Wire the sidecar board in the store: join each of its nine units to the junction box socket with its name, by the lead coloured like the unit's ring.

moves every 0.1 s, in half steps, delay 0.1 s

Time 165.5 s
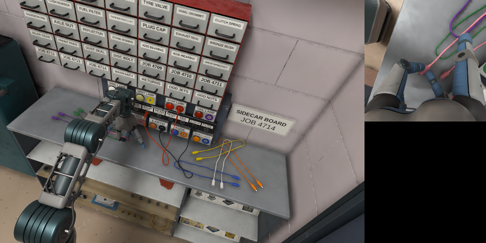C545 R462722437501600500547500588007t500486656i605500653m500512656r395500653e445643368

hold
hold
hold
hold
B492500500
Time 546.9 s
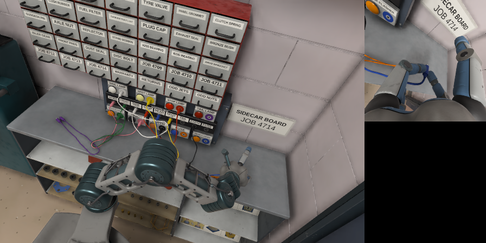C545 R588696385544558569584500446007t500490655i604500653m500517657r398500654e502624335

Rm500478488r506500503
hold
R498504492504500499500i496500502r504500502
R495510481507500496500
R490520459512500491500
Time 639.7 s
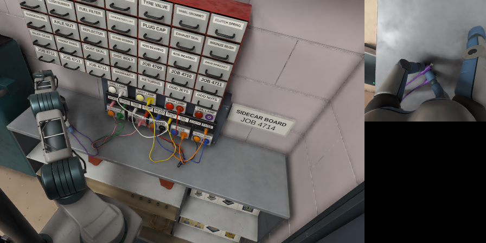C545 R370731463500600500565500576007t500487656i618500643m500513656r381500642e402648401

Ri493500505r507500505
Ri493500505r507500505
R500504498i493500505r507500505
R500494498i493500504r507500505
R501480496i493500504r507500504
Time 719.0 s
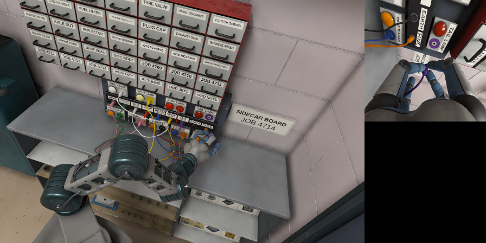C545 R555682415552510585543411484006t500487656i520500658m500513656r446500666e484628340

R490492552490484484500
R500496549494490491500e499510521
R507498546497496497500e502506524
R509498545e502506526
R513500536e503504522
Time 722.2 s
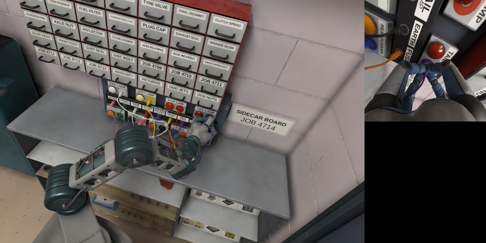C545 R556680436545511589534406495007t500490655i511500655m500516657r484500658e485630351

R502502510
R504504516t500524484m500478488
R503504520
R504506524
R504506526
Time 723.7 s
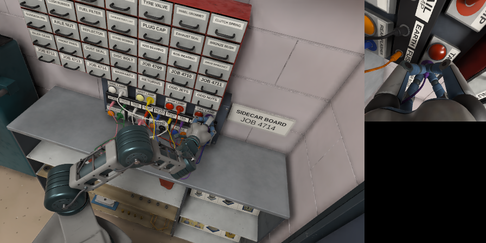C545 R557681437545510589533406494007t500493654i511500654m500519658r486500658e486631352

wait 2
R502506533
R503506536
hold
R502504534
hold
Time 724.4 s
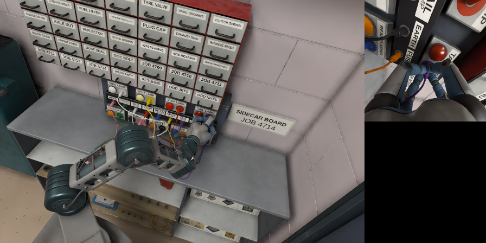C545 R557681438546510588533406494006t500494653i511500654m500519658r486500657e486631353

hold
R501504529
R501504522
R502504516
R500502510
R501502506
R501502504
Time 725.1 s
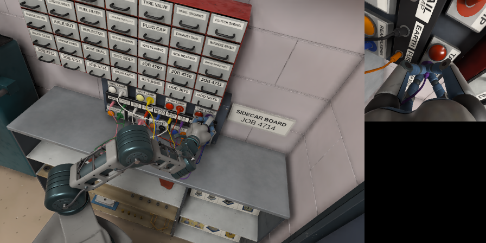C545 R556682438545511589533406494007t500494654i511500654m500519658r486500657e486631352

R501502504
hold
R503502503
hold
Rt500506495i508500502m500497498r494500500
Rt500489498i511500503m500509500r492500500
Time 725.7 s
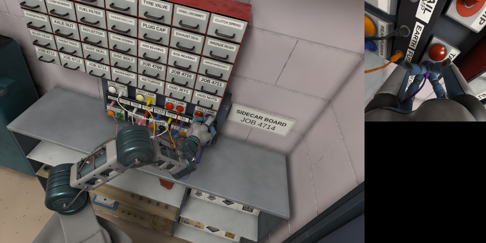C545 R556682438544511589533406495007t500494654i512500655m500520659r486500657e486631352

R501502504t500489498i510500503m500508499r492500500
Rt500489497m500508499r492500500
Rt500490502m500503500r497500500
Rt500495505m500499500r500500501
Rm500498500r502500500
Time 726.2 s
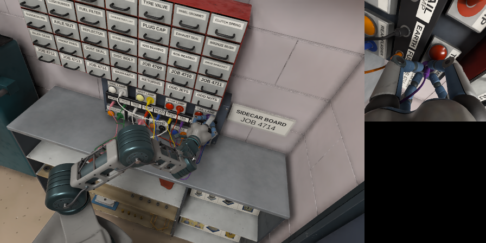C545 R557682438545511589533406495030t500479652i522500658m500528658r476500657e486631352

Rt500500504
hold
hold
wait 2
R501498494504494499500
R499498486508488500500
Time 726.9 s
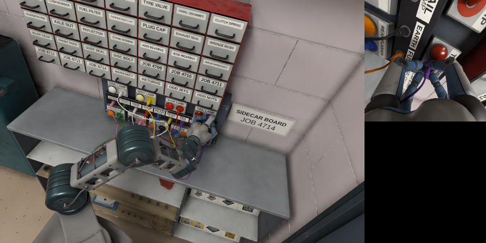C545 R556682438544511589533406495029t500478657i522500658m500526658r478500658e486631352

R501496479510482500500
R499496480512480497500
R500496482510482498500
R499498486508488498500
hold
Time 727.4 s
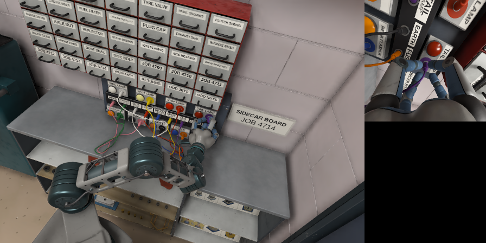C545 R556680433530502595533406491029t500478657i522500658m500526658r478500657e496639347

R500498498502498500500
hold
hold
Rt500510500i492500500m500491500r508500500
Rt500512500m500492501
Ri492500500m500492501r508500500
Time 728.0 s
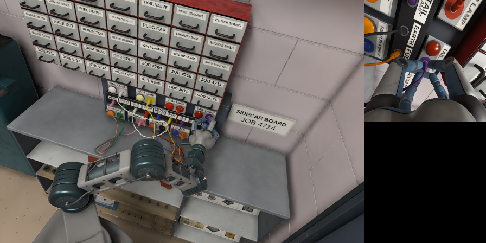C545 R556680433529501596533406491026t500480657i521500658m500525658r479500658e496640347

Ri492500500m500492500r508500500
Rt500503500m500491499
R500500500t500504499m500492499r508500499
Ri497500499r509500498
Rt500502499r511500496
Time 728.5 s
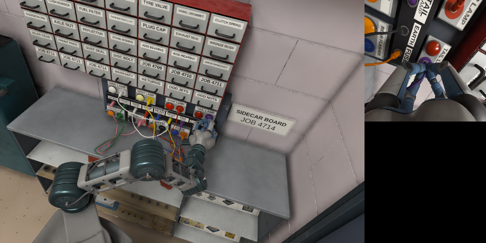C545 R556680433529501596533406491004t500489658i512500659m500513658r489500659e496640347

Rt500503498i496500498m500495498r511500495
Ri494500496m500493497r511500493
Rt500504497i491500495m500491496r507500495
Ri489500494m500490495r504500496
Rt500505497i487500493m500489494r503500497
Rt500506498i486500492m500488494r503500497
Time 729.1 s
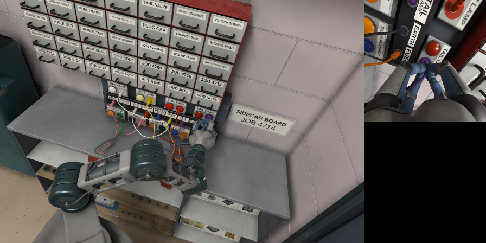C545 R556680433529501596533406491002t500490657i512500658m500511658r490500658e496640347

R500502502
R502502508
R501502512t500501500i497500499m500498499r501500501
R499502515i495500498r502500501
R500502516t500501499i493500498m500496498r504500501
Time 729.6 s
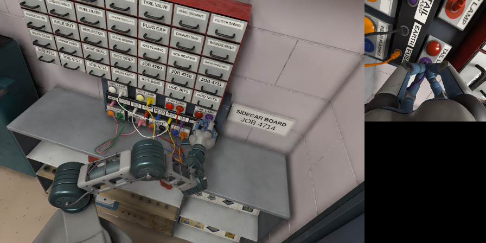C545 R556681433529501596533406491002t500490658i511500658m500511658r489500658e496640347

Rt500502499i492500497m500494497
Rt500503498i490500496m500493496r505500499
Rt500504498i489500495m500492496r506500497
hold
R500500510
R501502506
R500502502
R500502498
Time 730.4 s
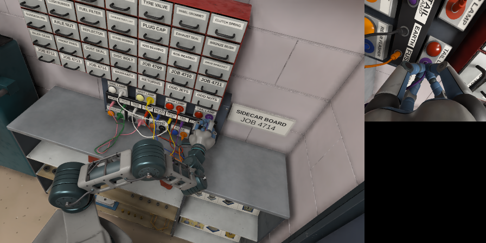C545 R556681434529501596533406491002t500490658i511500658m500511658r489500659e497640348

R499500496
hold
hold
Rt500489498i508500500m500508500r492500500
hold
Rt500489498i508500500m500508500r492500500
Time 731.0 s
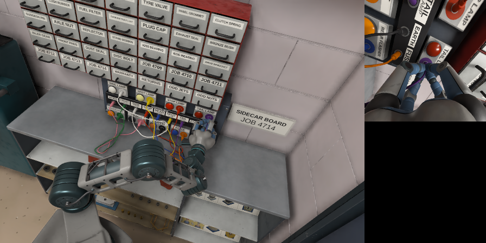C545 R556681433529501596533406491004t500488657i511500659m500512658r488500659e497640347

Rt500487500i508500500m500508499r492500500
R500500500t500493501m500508499r495500499
Rt500496502i504500499m500507500r497500499
Rt500501501r499500499
Ri500500499
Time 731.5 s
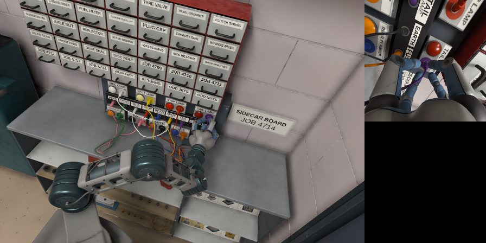C545 R556681433529501596533406491032t500472657i522500658m500524657r478500658e497640347

Rt500501500
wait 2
R496498483
R489496464
R484494442
R480492429499498504500
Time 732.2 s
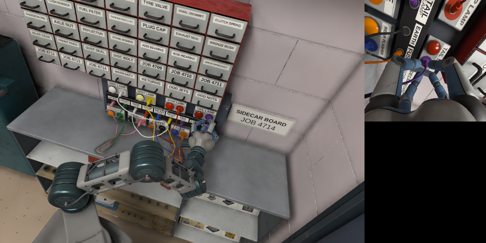C545 R555680429529501596533406491033t500474657i522500657m500526658r478500658e496639345

R474484428501498520500
R469476433501498539500
R466470436500496558500
R463466435501496570500
R457470445500500574500e452446479
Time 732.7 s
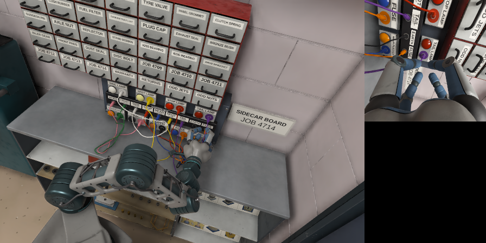C545 R548676411527508596557418491033t500474657i522500657m500526658r478500658e489630334

R450478457498504575500e448448490
R443484469496508575500e443444502
R439492480494514576500
R437494485492516574500
R435494485492514574500
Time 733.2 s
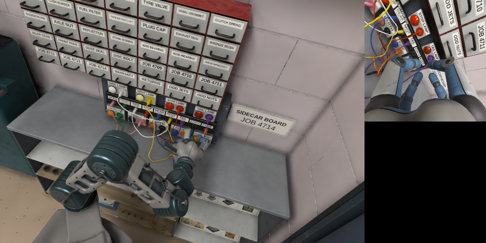C545 R534671400521527594595472487033t500474657i522500657m500526658r478500658e474615332

R438494484492514574500
R439496486493516574500
R443496487492516568500
R450496488493512562500
R460498489496510550500
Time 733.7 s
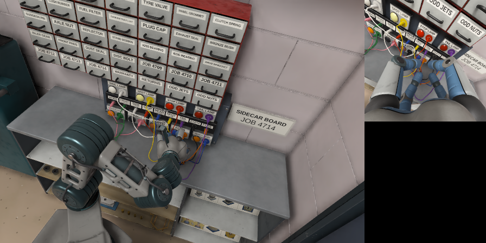C545 R515670395509546588588539471033t500474657i522500657m500526658r478500658e459608337

R471498493497508538500
R478498495496504526500
R484498496497502519500
R491500498
R498500499501500504500
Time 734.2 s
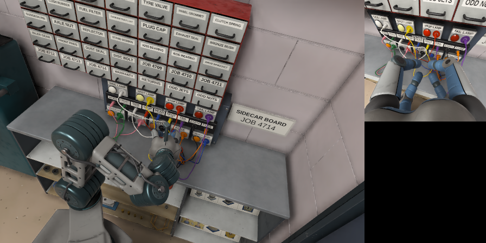C545 R509670394501550587572560465033t500474657i522500657m500526658r478500658e457607337

hold
hold
hold
hold
hold
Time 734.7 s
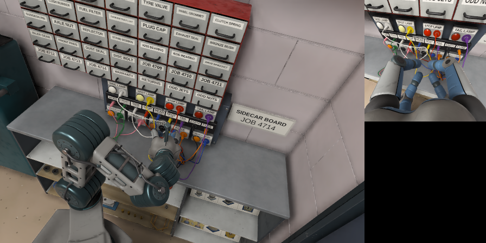C545 R508670393500550587571561465033t500474657i522500657m500526658r478500658e458607337

hold
hold
hold
hold
hold
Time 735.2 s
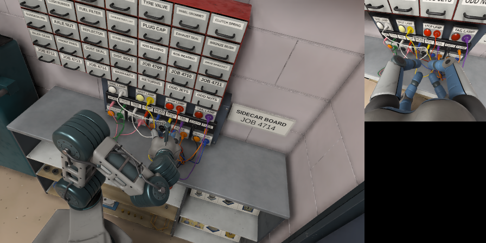C545 R508670393500550587571561465033t500474657i522500657m500526658r478500658e458607337

done
